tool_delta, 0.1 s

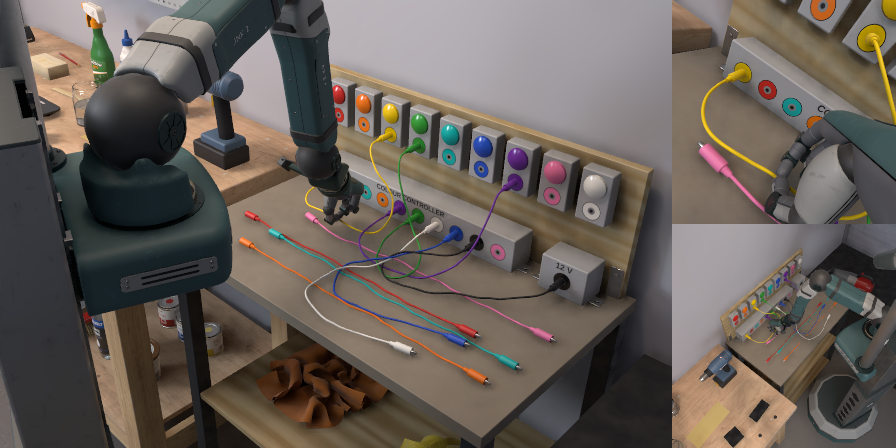R 3 775 1328, -14 98 14, 68 -1 73, 0, tips 18 37 106, 20 49 108, 7 45 63. Base. Camera 1656, 0 51 86, 100 1 0

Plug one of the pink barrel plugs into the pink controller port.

R489523502499499501500t500507497i501494496m500500500
